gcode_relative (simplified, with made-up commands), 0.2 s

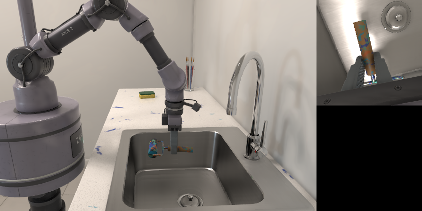R 523 -49 898, 0 1 -100, -8 -100 -1, 20. Camera 421 -885 1331, 5 95 -30, 100 -6 -1

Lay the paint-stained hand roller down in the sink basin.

G91 G1 X0.1 Y-3.4 Z-47.3 A0.3 B0.3 C0.4 S0.3
